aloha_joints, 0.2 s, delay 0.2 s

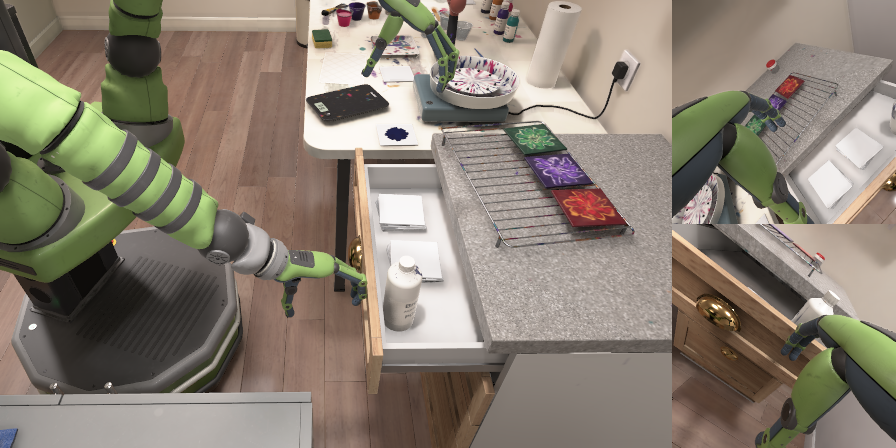R joints 3 34 2 115 -23 -12 -13, 667 -177 55, 18 7 -98, 88 45 19, 104, tips 15 -18 142, 23 101 144, 6 100 144. L joints -43 29 -36 81 -13 42 16, 715 140 344, 0 0 -100, -100 0 0, 118, tips 15 27 141, 23 -110 144, 6 -110 144. Torso joints 298. Camera 842 -688 766, -21 69 -69, 95 30 2
[-0.744, 0.514, -0.624, 1.413, -0.223, 0.731, 0.276, 1.00, 0.015, 0.027, 0.141, 0.023, -0.110, 0.144, 0.006, -0.110, 0.144, 0.056, 0.589, 0.030, 2.011, -0.399, -0.206, -0.229, 0.88, 0.015, -0.018, 0.142, 0.023, 0.101, 0.144, 0.006, 0.100, 0.144, 0.298]

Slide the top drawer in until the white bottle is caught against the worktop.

[-0.744, 0.513, -0.624, 1.413, -0.223, 0.732, 0.276, 1.00, 0.015, 0.027, 0.141, 0.023, -0.110, 0.144, 0.006, -0.110, 0.144, 0.031, 0.688, 0.047, 1.825, -0.387, -0.118, -0.216, 0.90, 0.015, -0.018, 0.142, 0.023, 0.101, 0.144, 0.005, 0.106, 0.143, 0.298]
